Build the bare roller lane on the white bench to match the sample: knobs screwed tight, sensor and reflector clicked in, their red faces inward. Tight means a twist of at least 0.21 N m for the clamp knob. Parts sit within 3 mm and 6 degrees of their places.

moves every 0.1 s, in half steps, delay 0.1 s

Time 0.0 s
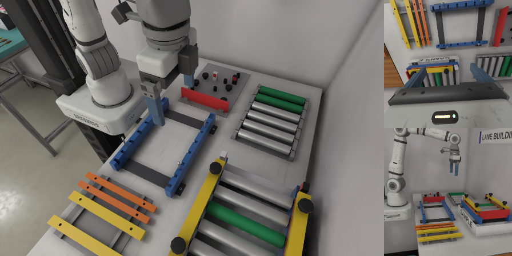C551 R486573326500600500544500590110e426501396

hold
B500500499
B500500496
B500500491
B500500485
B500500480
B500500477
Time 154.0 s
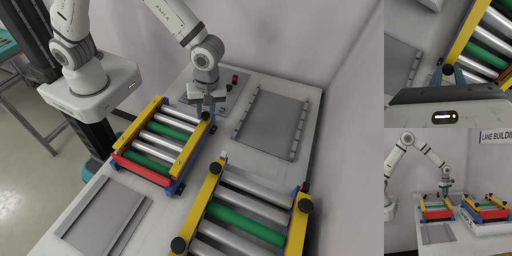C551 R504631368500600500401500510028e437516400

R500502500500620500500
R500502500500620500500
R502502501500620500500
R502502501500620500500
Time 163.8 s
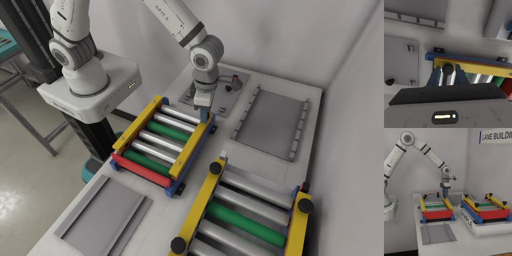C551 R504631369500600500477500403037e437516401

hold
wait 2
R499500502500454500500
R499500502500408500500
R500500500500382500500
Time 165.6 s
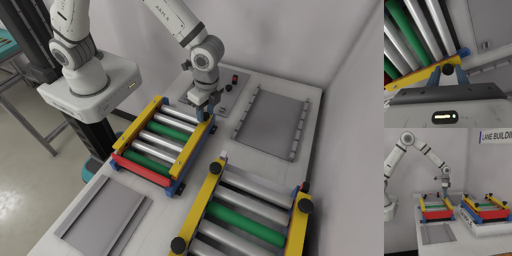C551 R504631369500600500554500584037e437516401

R500498500500380500500
R500500500500378500500
R499500502500378500500
R500500500500380500500
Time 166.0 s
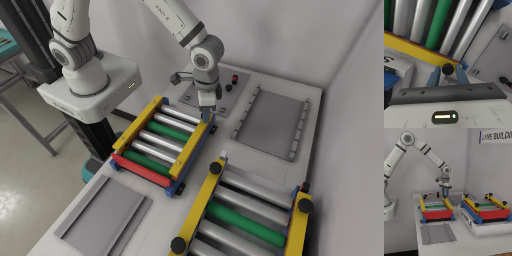C551 R504631369500600500473500596037e437516401

R500500500502380501500
R500498500502380501500
R500500500501378498500
R500500500501378498500
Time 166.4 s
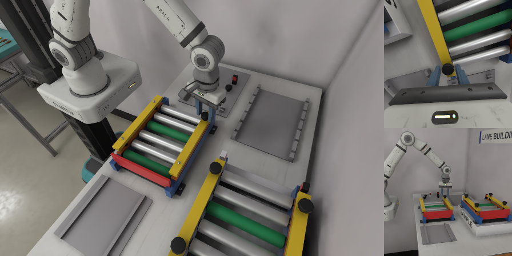C551 R504631369499600500416499554037e437516400

R498500499500378500500
R500498500500380500500
R500498500501380498500
R500498500501380498500
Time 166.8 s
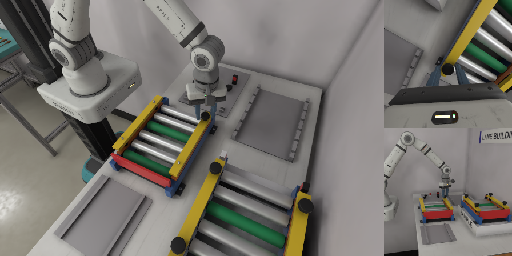C551 R504631369500600500407500464037e437516400

R498500499500386500500
R500500500500424500500
hold
hold
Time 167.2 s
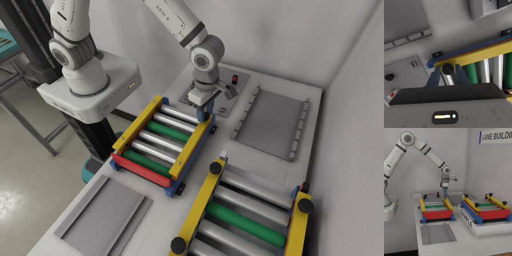C551 R504631369500600500439500421037e437516400

R500500500500500500463
hold
hold
hold
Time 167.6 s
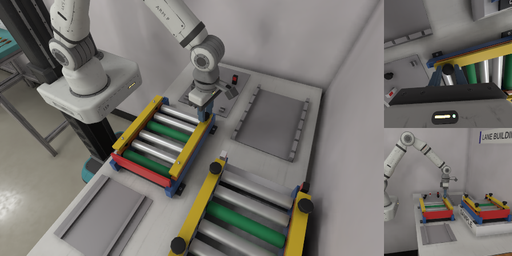C551 R504631369500600500439500421028e437516400

hold
hold
R499500502500508500500
R499500502500548500500
R499500502500590500500
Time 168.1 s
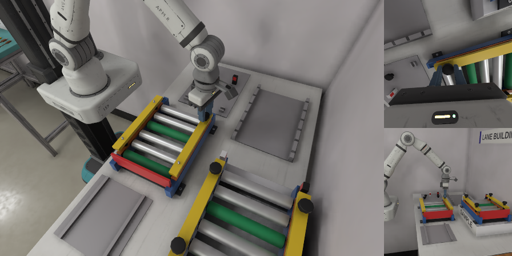C551 R504631369500600500430500428028e437516400

R499500502500616500500
R499500502500620500500
R499500502499622502500
R499500502499622502500
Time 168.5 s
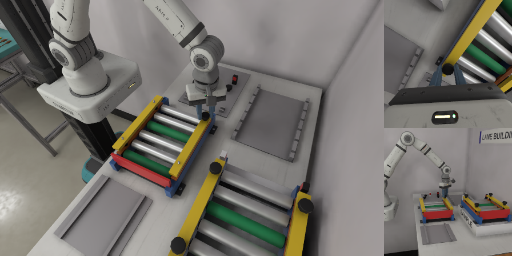C551 R504631369500600500400500501028e437516400

R499500502499622502500
R499500502499620502500
R499500502499620502500
R499500502500620500500
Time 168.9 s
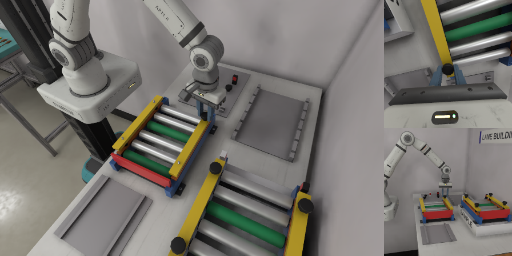C551 R504631369500600500434500575028e437516401

R499498502500622500500
R499498502500622500500
R499498502500622500500
R499498502500622500500
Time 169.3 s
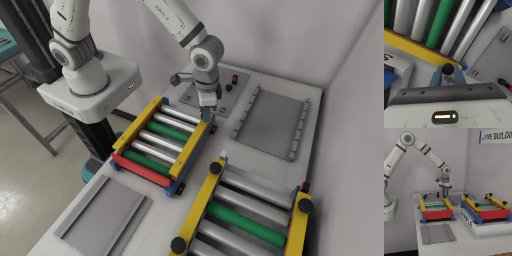C551 R504631369500600500501500600028e437516401

R499498502500622500500
R499498502500620500500
R499498502499620502500
R499498502499622502500
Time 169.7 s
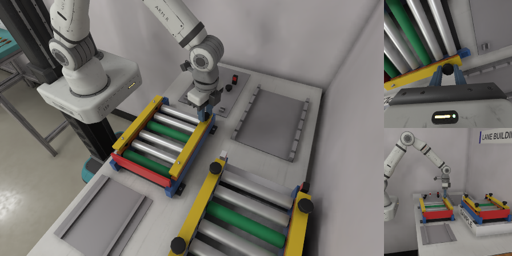C551 R504631369501600500574500567028e437516401

R499498502500622500500
R499498502502620501500
R499498502502620501500
R499498502500622503500
